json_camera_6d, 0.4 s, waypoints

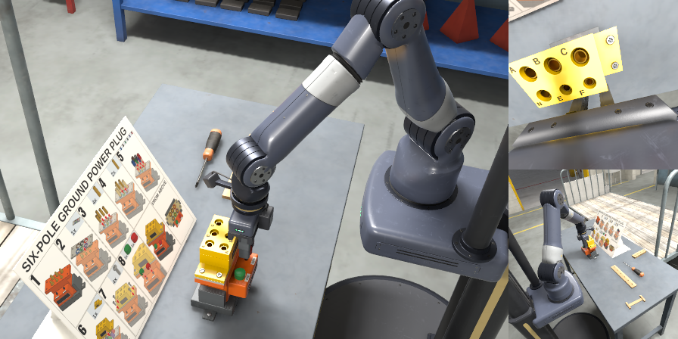R -15 152 1242, -4 74 67, 27 -64 72, 21. Base. Camera 1893, 4 -74 -68
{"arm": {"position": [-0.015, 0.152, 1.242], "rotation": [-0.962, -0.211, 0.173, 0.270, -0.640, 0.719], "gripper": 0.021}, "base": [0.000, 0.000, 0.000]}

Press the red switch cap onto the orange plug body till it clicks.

{"arm": {"position": [-0.017, 0.167, 1.254], "rotation": [-0.962, -0.211, 0.173, 0.270, -0.643, 0.717], "gripper": 0.014}, "base": [0.000, 0.000, 0.000]}
